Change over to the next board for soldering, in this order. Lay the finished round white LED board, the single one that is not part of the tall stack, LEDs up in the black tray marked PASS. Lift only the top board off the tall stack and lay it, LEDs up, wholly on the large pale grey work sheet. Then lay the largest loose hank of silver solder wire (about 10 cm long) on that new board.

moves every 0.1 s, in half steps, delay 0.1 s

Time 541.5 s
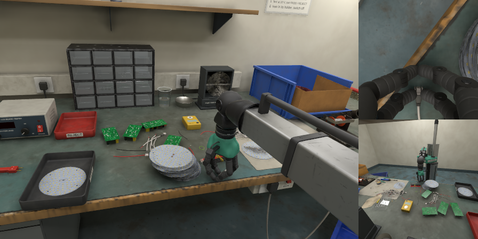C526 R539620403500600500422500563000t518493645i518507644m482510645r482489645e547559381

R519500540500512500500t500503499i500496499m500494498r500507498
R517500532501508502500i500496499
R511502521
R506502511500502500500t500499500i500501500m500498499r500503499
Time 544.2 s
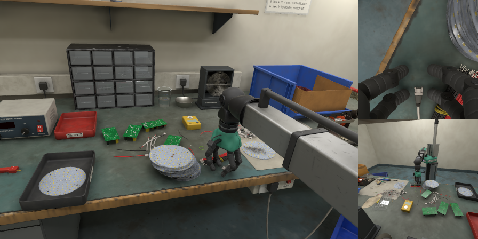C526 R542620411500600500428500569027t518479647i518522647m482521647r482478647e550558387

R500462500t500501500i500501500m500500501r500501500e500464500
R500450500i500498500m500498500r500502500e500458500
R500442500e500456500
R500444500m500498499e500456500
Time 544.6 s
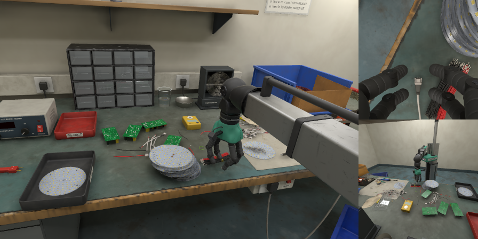C526 R542611411500600500428500570026t518480647i518521647m482521647r482479647e550549387

R500444500e500456500
R500444500e500456500
R500444500e500456500
R500452500e500456500
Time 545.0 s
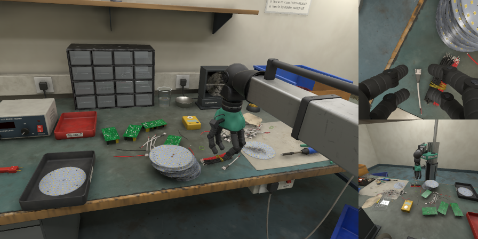C526 R542601411500600500428500570025t518480647i518521647m482520647r482480647e550539387

R500466500e500466500
hold
hold
R500502500
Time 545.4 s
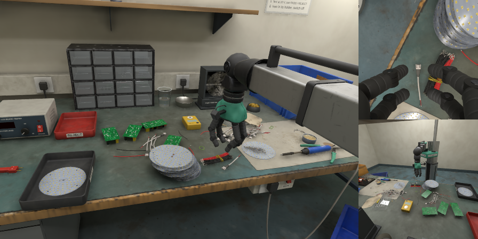C526 R542596411500600500428500570025t518480647i518521647m482520647r482480647e550535387

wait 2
Rt500494500i500505500m500506500r500495500
Rt500486500i500514500m500515500r500486500
Rt500479500i500521500m500522500r500478500
Rt500475500i500526500m500527500r500474500
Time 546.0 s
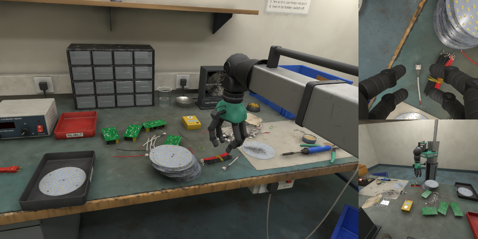C526 R542596411500600500428500570042t518471647i518528647m482528647r482472647e550535387

Rt500473499i500528499m500528499r500472499
Rt500474499i500529499m500528499r500472499
Rt500477500i500525499m500524500r500475499
Rt500487501i500517499m500517500r500483499
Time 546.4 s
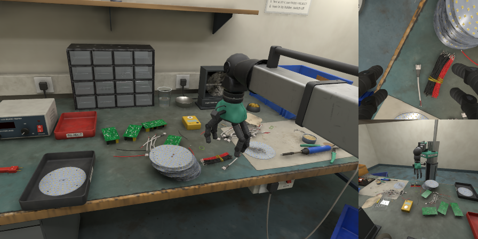C526 R542596411500600500428500570107t518438647i518561647m482561647r482439647e550535387

Rt500494501
Rt500495499r500497500
Rt500497499
hold
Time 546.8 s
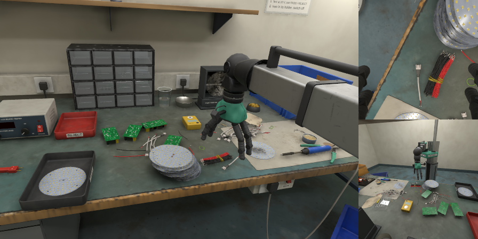C526 R542596411500600500428500570126t518426647i518574646m482574647r482426646e550535387

hold
hold
hold
hold
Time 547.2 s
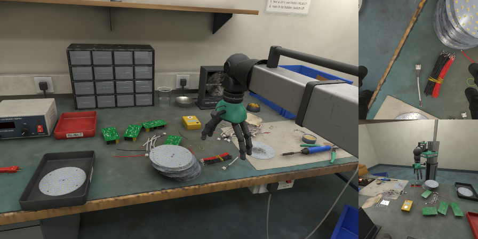C526 R542596411500600500428500570126t518426646i518574646m482574647r482426646e550535387

hold
hold
hold
hold
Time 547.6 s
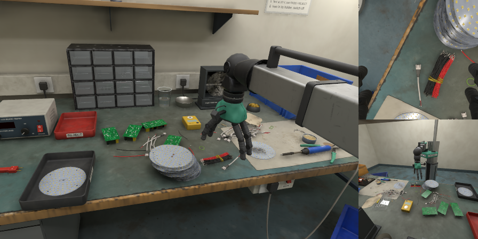C526 R542596411500600500428500570126t518426646i518574646m482574647r482426646e550535387

done
